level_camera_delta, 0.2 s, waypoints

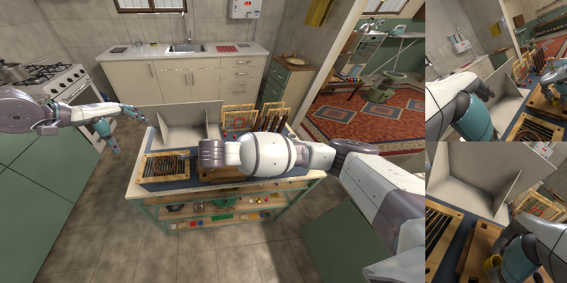R -11 558 398, -1 100 1, 14 -1 99, 23, tips 22 36 153, 30 80 155, 6 79 154. L -297 348 378, 26 95 14, -46 25 -85, 119, tips 21 14 152, 30 -130 154, 6 -130 154. Base. Head -14 46. Camera 629, 0 72 70, 100 0 0

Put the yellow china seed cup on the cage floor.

R500513500500500500485t501509498i500495499m500496498 L500500500 B500500500
